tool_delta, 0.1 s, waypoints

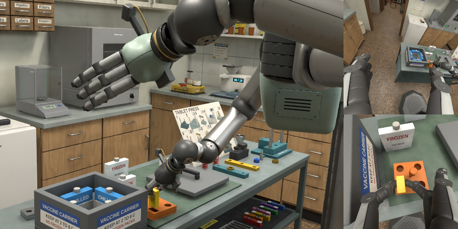R -34 569 1410, -41 77 49, 74 -3 67, 12, tips 0 -16 144, 23 85 143, 0 14 146, -23 85 143. L -97 111 784, -59 52 62, 65 -14 74, 126, tips 0 76 145, 23 -74 147, 0 -74 147, -23 -74 147. Base. Camera 678, 1 20 98, 100 -5 0

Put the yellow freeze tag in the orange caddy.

R500499501500499500488t500513495i500505497m500480491r500505497 L500499500500500500500 B500501500
